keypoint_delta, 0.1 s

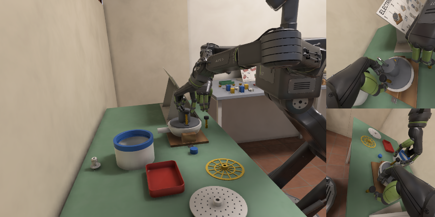R 190 347 1038, 0 100 0, -47 0 -88, 32, tips 15 23 124, 24 70 125, 6 71 125, -10 40 66, -22 39 60. L 81 308 912, -1 100 3, 76 3 -65, 32, tips 15 -23 125, 23 -70 125, 6 -70 125, -10 -40 66, -22 -40 58. Base. Camera 457, -2 31 95, 100 7 0

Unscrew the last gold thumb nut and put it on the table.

R500500500t500500500i500500500m500500500r500500500l501499499 L501502489488502513506493529t500501500i500500500m500500500r500500500l501501501 B500500500
